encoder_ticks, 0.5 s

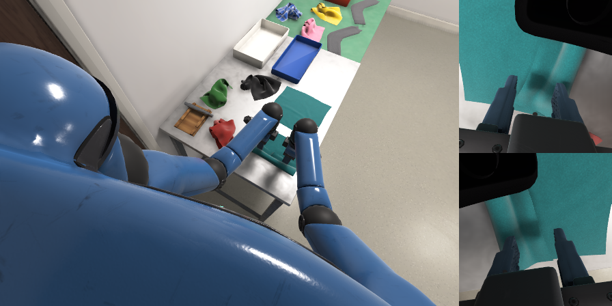R joints -25 26 63 0 -89 -62, 548 -2 46, 1 0 -100, 100 -6 1, 45. L joints -11 20 73 0 -91 -83, 555 126 46, 2 0 -100, -100 6 -2, 45. Torso joints 806. Base. Head 30 64. Camera 85 31 861, 38 22 -90, 50 -87 0
1766,2347,2764,2045,1040,1346,45,1925,2276,2873,2044,1009,1106,45,806,0,0,2048,2389,2774

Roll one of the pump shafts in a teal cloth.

1727,2262,2894,2013,1042,1386,45,1909,2188,2997,2036,1024,1122,45,806,0,0,2048,2389,2774
